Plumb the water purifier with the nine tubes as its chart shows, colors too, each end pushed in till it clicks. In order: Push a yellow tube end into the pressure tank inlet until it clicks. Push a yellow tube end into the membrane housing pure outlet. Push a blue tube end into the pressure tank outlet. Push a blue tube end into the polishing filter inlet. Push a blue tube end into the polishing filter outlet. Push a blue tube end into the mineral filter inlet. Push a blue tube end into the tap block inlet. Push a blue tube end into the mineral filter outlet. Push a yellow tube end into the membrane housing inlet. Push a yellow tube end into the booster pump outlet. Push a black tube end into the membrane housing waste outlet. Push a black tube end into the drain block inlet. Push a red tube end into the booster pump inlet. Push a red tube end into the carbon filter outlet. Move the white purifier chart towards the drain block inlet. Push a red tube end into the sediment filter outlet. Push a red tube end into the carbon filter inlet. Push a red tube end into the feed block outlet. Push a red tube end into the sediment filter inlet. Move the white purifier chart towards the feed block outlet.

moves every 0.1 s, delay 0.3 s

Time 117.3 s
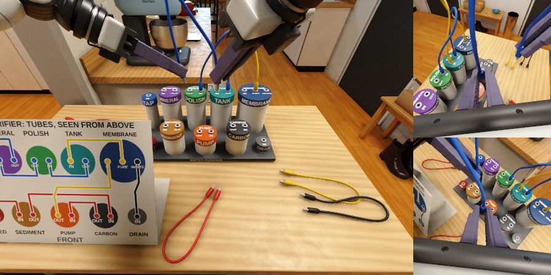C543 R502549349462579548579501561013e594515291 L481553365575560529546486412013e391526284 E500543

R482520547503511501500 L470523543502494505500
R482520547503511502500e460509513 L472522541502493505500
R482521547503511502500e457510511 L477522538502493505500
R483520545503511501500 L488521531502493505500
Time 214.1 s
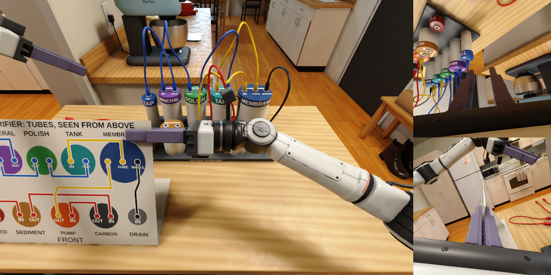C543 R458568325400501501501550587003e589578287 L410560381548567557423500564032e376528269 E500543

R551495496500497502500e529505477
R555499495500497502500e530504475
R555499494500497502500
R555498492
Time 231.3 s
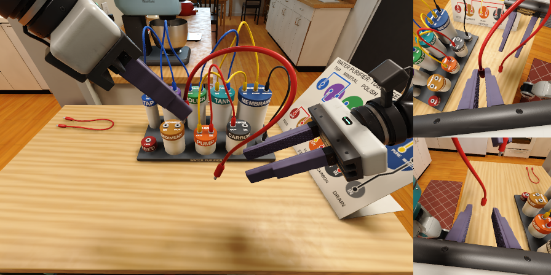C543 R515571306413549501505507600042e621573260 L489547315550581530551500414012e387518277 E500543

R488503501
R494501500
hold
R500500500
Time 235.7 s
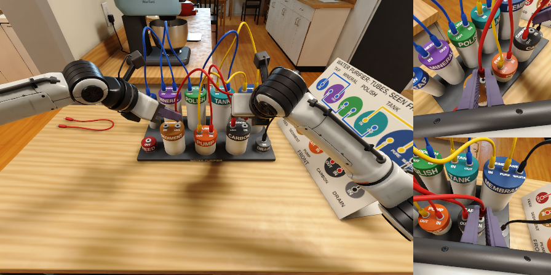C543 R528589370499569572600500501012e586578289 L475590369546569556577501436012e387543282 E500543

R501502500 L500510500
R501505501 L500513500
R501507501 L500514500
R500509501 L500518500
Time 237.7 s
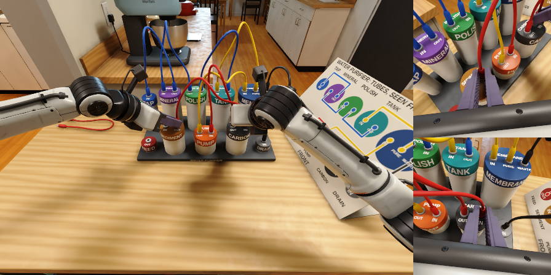C543 R528596371499569572600500502012e587581286 L475597369546568557577501436012e387547282 E500543

hold
hold
hold
R500499500
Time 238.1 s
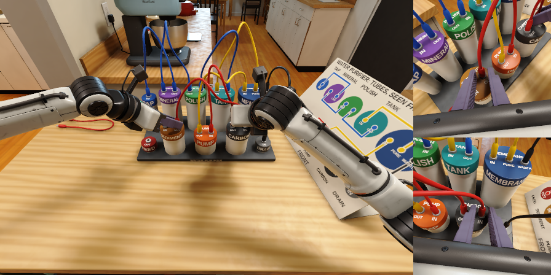C543 R528597370499569572600500502025e587581286 L474597369546569556577501436024e387547282 E500543

R500499498 L499499498
R500498495 L496497496
R500496489 L492494491
R500493484 L488492486
R499487478500497500500e510497498 L480491483498501501500
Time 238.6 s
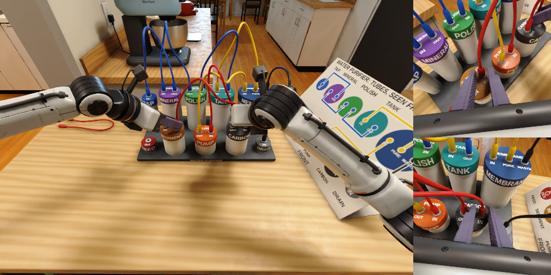C543 R528596370499570572600500502025e587581286 L474597368546569556577501436024e387547281 E500543

R498482472500492500500 L472493482496502503500e482490481
R496479466500485500500 L462498481494504505500e482489479
R493477461499478500531 L453504481491505508500e483491479
R491476458499473500500 L448508482490506509500e485494480
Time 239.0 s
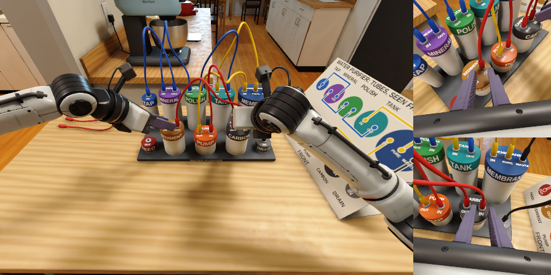C543 R528593363497569572600500503025e590581285 L468594363545570555577501436024e381545276 E500543

R491475457500471500500 L447509482490506510510e488495483
R491475456500470500500 L446509482490506510500e490495486
R492475455499470500500 L445509482490506510500
R492475454499470500500 L445509482490506511500
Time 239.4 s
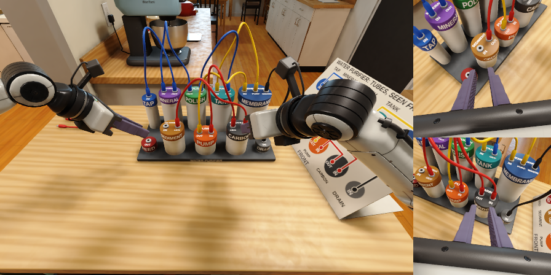C543 R526583346476569568594500533025e601578280 L449595354541580543572501431024e374541267 E500543

R492475454500470500500e514489491 L445509482491507511500
R493476454500471500500e507492496 L445508482491507511500
R494477456499472500500 L444508482491506512500
R495481466499478500500 L444509483492505512500
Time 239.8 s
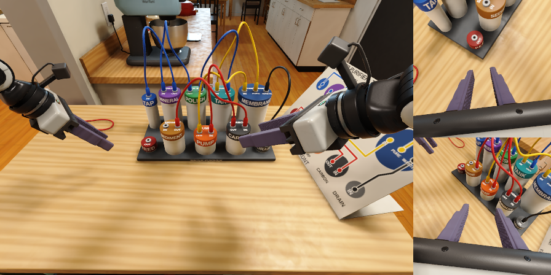C543 R523571327449570551570500571056e613572273 L425598346532591527565500424034e370539260 E500543

R497487478499485500500 L444508483492506512500
R498493489500492500500 L444508482492506513500
L444507483492506513500e499496496
L444507483493506512500e499496496
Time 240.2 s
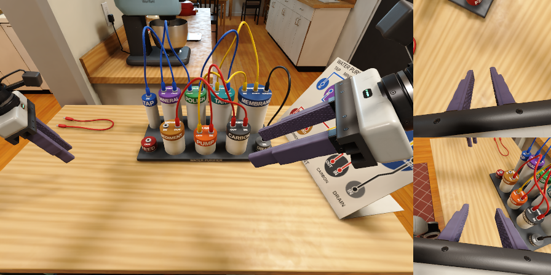C543 R520562308434570527538500593056e615568273 L400601338518597513558500418034e368539256 E500543

L444506483493506512500e498499495
L444507483494506513500e499499496
R500500500 L444506484494506514500e498500496
L444505484494506514500e498503495
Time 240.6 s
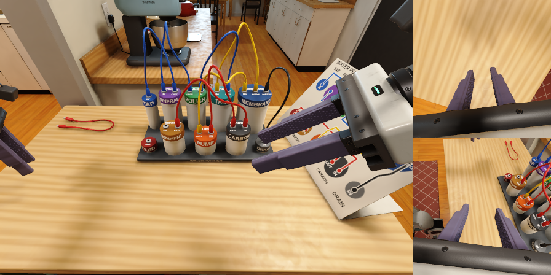C543 R520560306432570523531500595056e615568273 L376605329501600500549500413034e368538254 E500543

L444505484495506513500e498502495
L444506484495506513500e498501494
L444505484495506513500
L444505485496506514500
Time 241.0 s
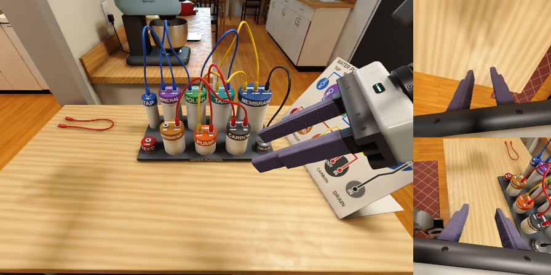C543 R520560306432570523531500595056e615568274 L351607321482598491541499409034e367538252 E500543

L444505485496506514500
L444505485496507514500
L444505485497507514500
L444504486498506514500
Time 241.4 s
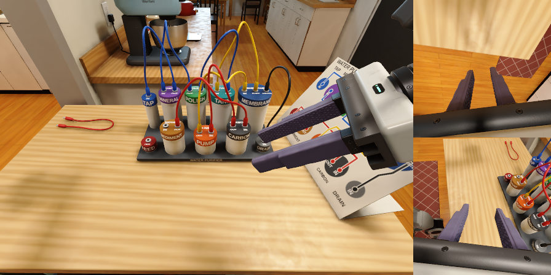C543 R520560306432570523531500595056e615568274 L326610314462592486532499405034e366539250 E500543

L445504486498506514500
L446504487498507514500
L448503488498507513500
L460503491499505510500e501502501
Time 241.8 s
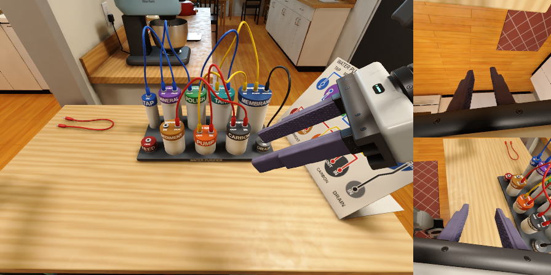C543 R520560306432570523531500595056e615568274 L301612307443581485523499403034e365541248 E500543

L474502495500503507500
L487501499501502504500
L496501499
hold
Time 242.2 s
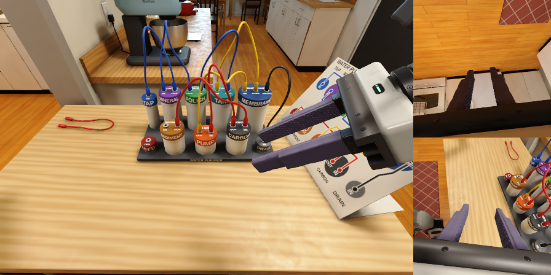C543 R520560306432570523531500595056e615568274 L278613300428568488514498401034e365544248 E500543

hold
hold
hold
L500500501
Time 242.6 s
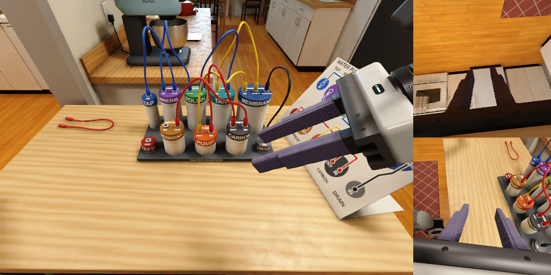C543 R520560306432570523531500595056e615568274 L276613300426567490513499401034e365544248 E500543

hold
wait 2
B500500497
B500500488
B500500474
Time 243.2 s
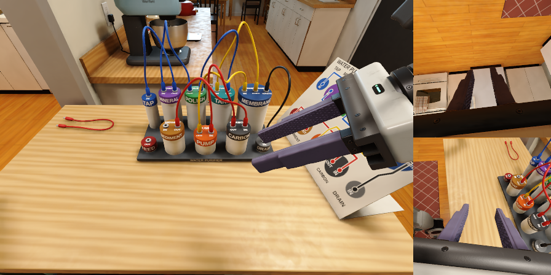C543 R520560306432570523531500595056e615568274 L276613300426567490513499401034e365544248 E500543

R501500500 L502500502 B500500459
L502500503 B500500447
B500500439
B500500433
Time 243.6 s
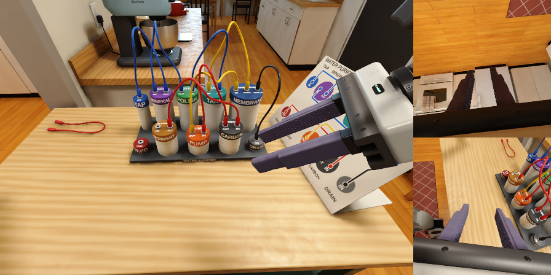C543 R520560306432570523531500595056e614568276 L276614300426567490513499401034e365544246 E500543

R501500499 L500500500 B500500429
B500500429
R500500500 B500500433
B500500439
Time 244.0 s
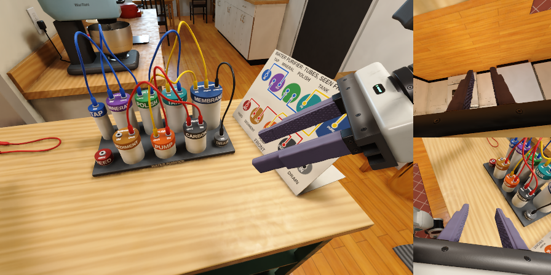C543 R520560305432570523531500595056e613568277 L276614301426567490513499401034e365544245 E500543

B500500447
B500500459
L500500499 B500500473
R499500500 L499500498 B500500487
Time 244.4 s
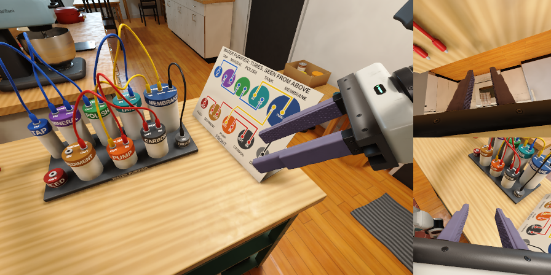C543 R520560305432570523531500595056e614568276 L276614301426567490513499401034e365544246 E500543

R498500500 L498500497
hold
hold
hold
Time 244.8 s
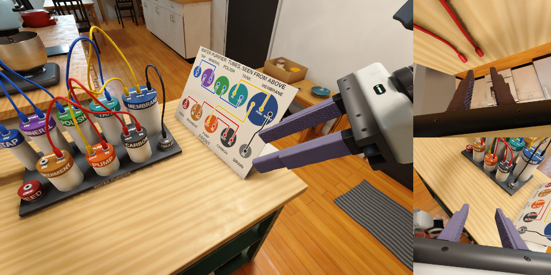C543 R520560305432570523531500595056e615568273 L276613300426566489513499401034e365544248 E500543

L500505500500498500500
L499510501500496500500
L499516502501494500500
L499521502501493500500
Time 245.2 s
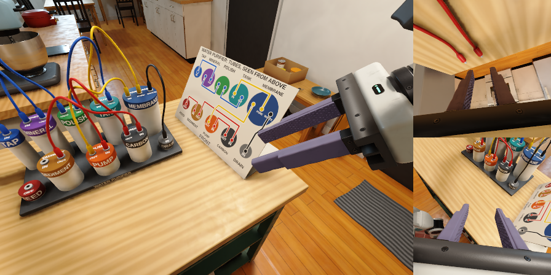C543 R520560305432570523531500595056e615568274 L276614300426567489514499401034e365544248 E500543

L499521501
L500519501500499500500
L500514500500499500500
L500509500
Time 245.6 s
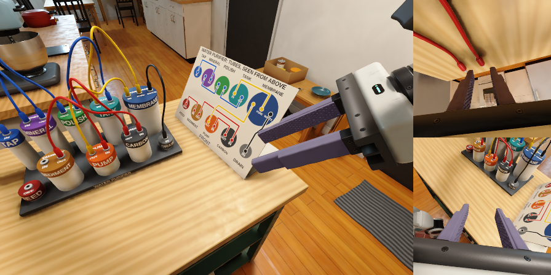C543 R520560305432570523531500595056e615568274 L275621301427567484522500402034e369549256 E500543

L500504500
L500501500
hold
L500500500500500500466
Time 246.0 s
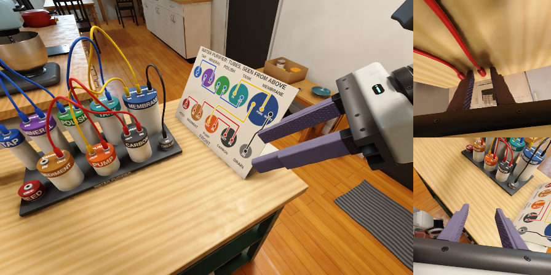C543 R520560305432570523531500595056e615568274 L275627301428567483523500403034e372554261 E500543

hold
hold
hold
hold
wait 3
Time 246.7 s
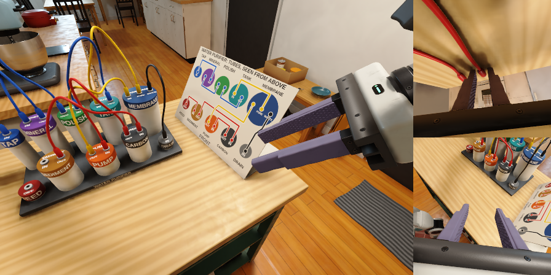C543 R520560305432570523531500595056e615568274 L275627301427567483523500403014e372554261 E500543

hold
hold
L499500500
L499500499
hold
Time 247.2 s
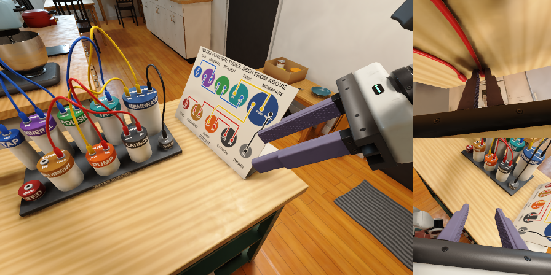C543 R520560305432570523531500595056e615568274 L275627301427567483523500403013e372554261 E500543

hold
hold
L500495500500500498500
L501488500501500496500
L504476497501500495500
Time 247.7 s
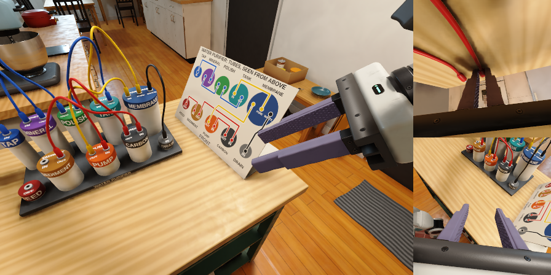C543 R520560305432570523531500595056e615568274 L275627300427567483523500403013e372554261 E500543

L506465494501500493500
L509457490502500492500
L512453486502500492500
L514450484502500492500
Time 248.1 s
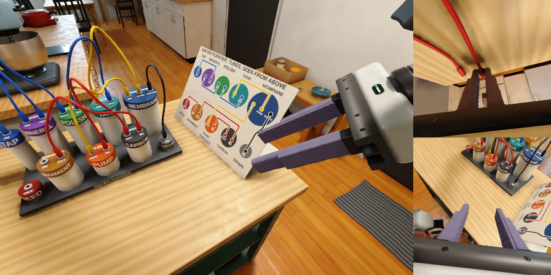C543 R520560305432570523531500595056e615568274 L276621300431570484523500403013e370550257 E500543

L515450483502499491500
L519453482501499491500
L523458479501499492500
L530463476501499492500
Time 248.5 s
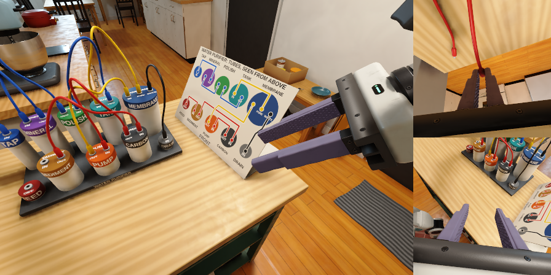C543 R520560305432570522531500595056e615568274 L281601295440579487523501403013e364540242 E500543

L536467473501499491500
L538469472501500491500
L537472473501500491500
L526480480500499493500
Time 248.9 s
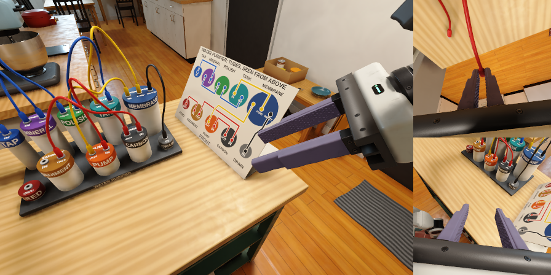C543 R520560305432570522531500595056e615568274 L292582286450586489524501403013e362538229 E500543

L515489489e500504498
L510494494500499497500
L509494495
L509493493500500498500e500496495
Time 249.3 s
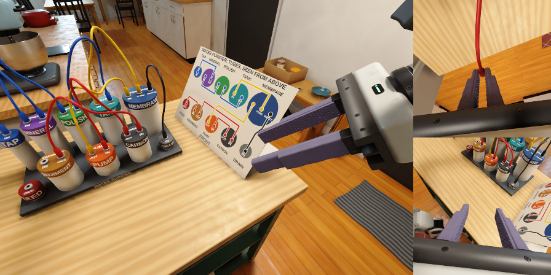C543 R520560305432570523531500595056e614568274 L306570275460591491524501403013e362540219 E500543

Re501499497 L509494493500500497500e501491491
Re500501499 L508494494e501488490
L508494494500500498500e502489491
Re500499500 L512491493501500497500e502487489
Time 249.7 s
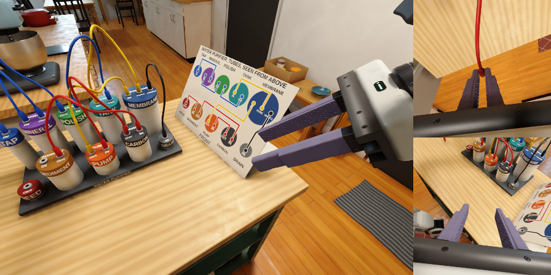C543 R520560305432570522531500595056e614567274 L311566272463592491524500403013e362541218 E500543

L520487489501500496500e504482483
L526483485501500494500e506478479
L533483486502500493500e508476477
L543489492502500492500e508478481
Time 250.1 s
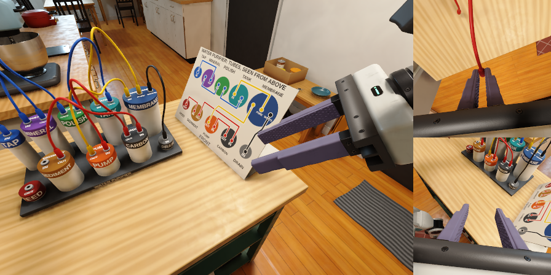C543 R520561305432570522531500595056e615568273 L315564269466594492524500403013e363536213 E500543

L551495498502499491500e508481484
L556500503502499491500e509480486
L559503506502500490500e507485490
L560504506502500490500e501499498
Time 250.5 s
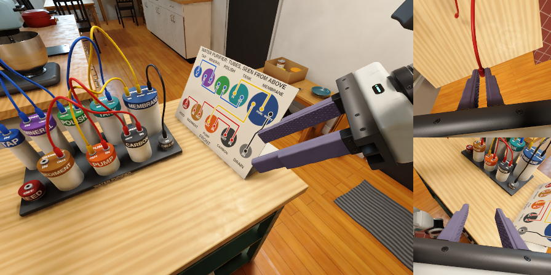C543 R520560305432570523531500595056e614568274 L330557264474596494524500403013e366525204 E500543

L559504506502500490500e498505502
L558504507502500490500e497506504
L559503507502499490500
L559502507502499490500
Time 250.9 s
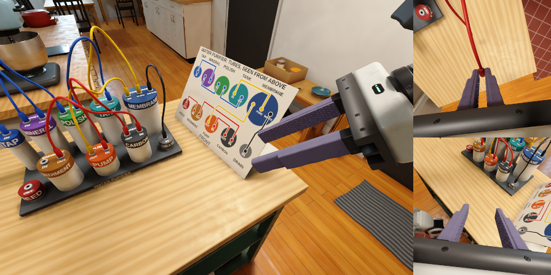C543 R520560305432570523531500595056e614568274 L355557266486599497525500403013e368520199 E500543

L559503507502500490500
L559503507503500490500
L560503507503500490500
L560502507502500490500
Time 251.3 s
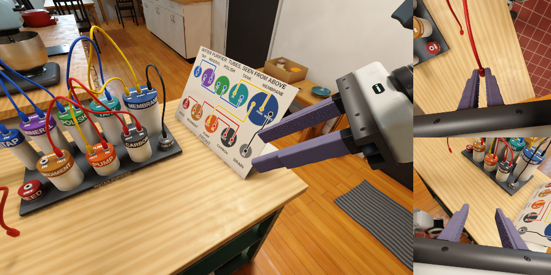C543 R520560305432570523531500595056e614568274 L381559269499600500525500403013e367522203 E500543

L555502507502500491500
L543502506501500492500e493529545
L533501505501499493500e496542554
L529500504501499494500e501536552
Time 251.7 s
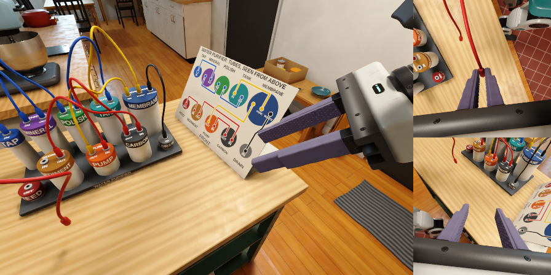C543 R520560305432570523531500595056e614568274 L407560272511599503525500403013e364525212 E500543

L532500505501500495500e506521546
L544499508502501494500e509511547
L553496512502500492500e513501548
L555492517502500491500e516495547
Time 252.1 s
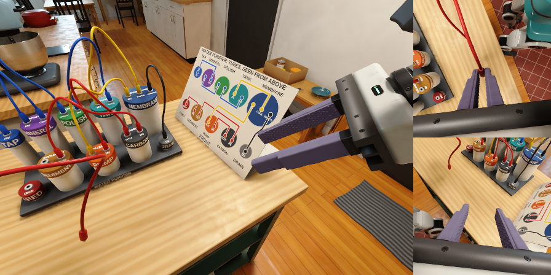C543 R520561305432570522531500595056e615568273 L423561274521598505526500404013e362541233 E500543

L554488521502500490500e521493546
L553486524502500490500
L552486525503499490500
L552486525503499490500
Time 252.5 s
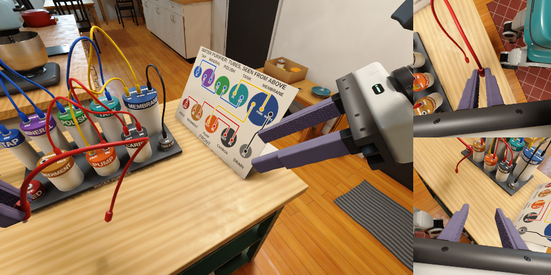C543 R520560305432570523532500595056e614568274 L444559280530595508526500403013e368541256 E500543

L552485525503500490500
L551485525503500491500
L546486523503499491500
L535489518502499493500
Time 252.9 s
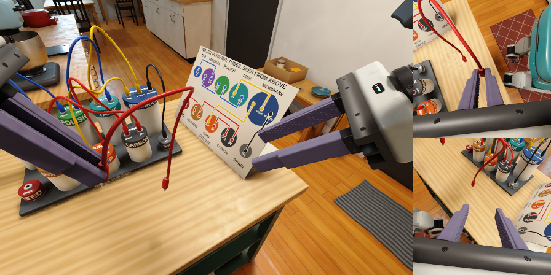C543 R520560305432570523532500595056e614568274 L467553290542590511527499404013e381539276 E500543

L522493512502500495500
L510497506
hold
hold
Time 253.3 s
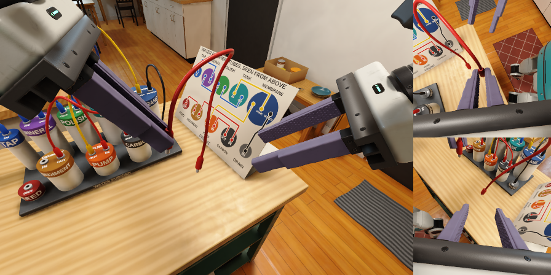C543 R520560305432570523531500595056e614568274 L487547300552585514527499404013e395537288 E500543

hold
hold
B500500505
B500500516
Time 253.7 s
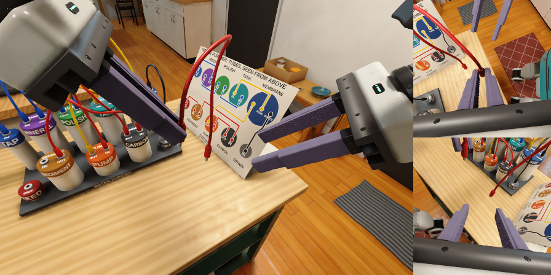C543 R520560305432570523531500595056e614568274 L489547301553584515527500404013e395538288 E500543

B500500531
B500500544
R498500500 L498500500 B500500555
B500500563
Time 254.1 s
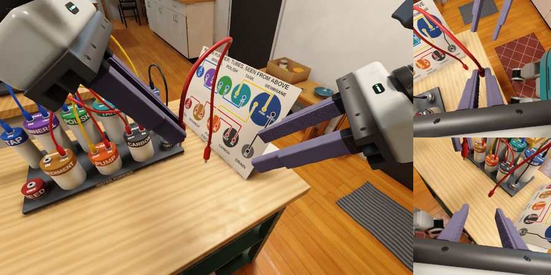C543 R520560305432570523531500595056e613568276 L489547301553584515527500404013e393538287 E500543

L499500500500499500500 B500500569
B500500571
B500500570
B500500566
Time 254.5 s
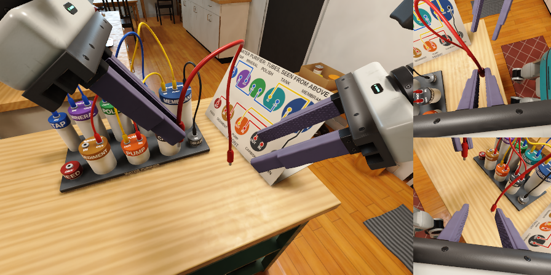C543 R520560305432570522531500595056e614568274 L488547301553584515527500404013e394538288 E500543

B500500560
B500500550
B500500538
R501500500 L501500500 B500500524
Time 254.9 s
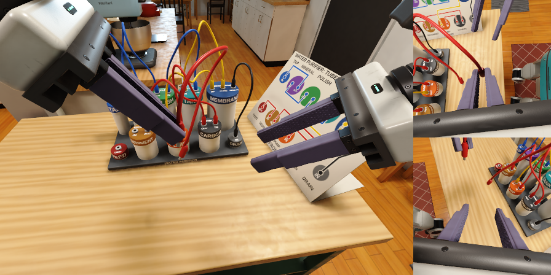C543 R520560305432570522531500595056e614568274 L488547301553584515527500404013e394538288 E500543

B500500511
R502500500 L502500500500501500500
hold
hold
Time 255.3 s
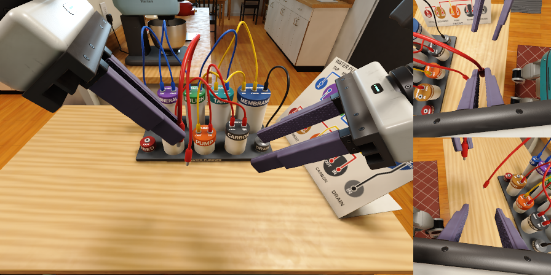C543 R520560305432570522531500595056e614568274 L488547301553583515527500404013e395538288 E500543

hold
hold
hold
hold
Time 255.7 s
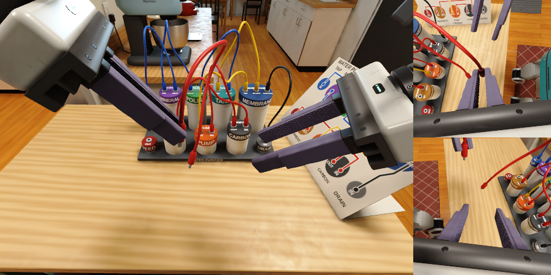C543 R520560306432570523531500595056e614568274 L489547301553584515527500404013e395538288 E500543

hold
hold
hold
hold
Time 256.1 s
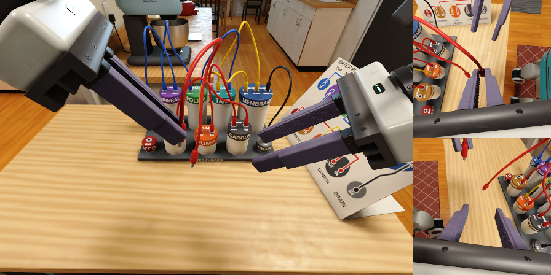C543 R520560306432570523531500595056e614568274 L489547301553583515527500404013e395538288 E500543

hold
hold
hold
hold
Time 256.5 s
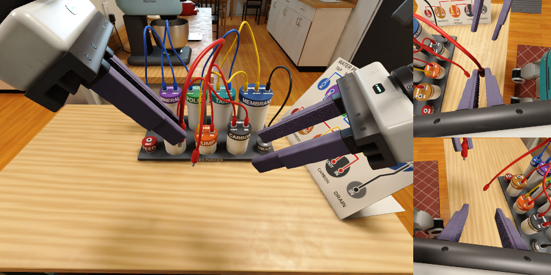C543 R520560306432570523531500595056e614568274 L489547301553583515527500404013e395538288 E500543

hold
hold
hold
R492507504498500503486
R482515509495500506500
